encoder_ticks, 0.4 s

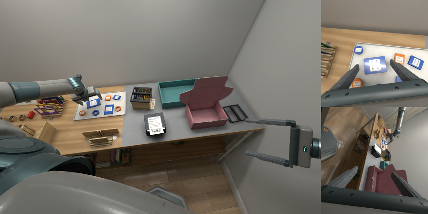R joints 12 63 -19 121 -72 57 -111, 475 -225 240, 17 84 -52, 60 33 73, 128. L joints 34 79 -64 92 -130 51 75, 515 699 44, 31 31 -90, 71 -71 0, 118. Torso joints 815. Base. Head 21 51. Camera 124 28 734, 58 22 -78, 36 -93 0
2181,2766,1835,3428,1223,2696,786,128,2433,2949,1318,3095,565,2623,2902,118,815,0,0,2048,2289,2632

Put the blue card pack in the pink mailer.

2180,2767,1836,3429,1224,2695,786,128,2423,2926,1315,3059,555,2601,2896,118,815,0,0,2048,2287,2632
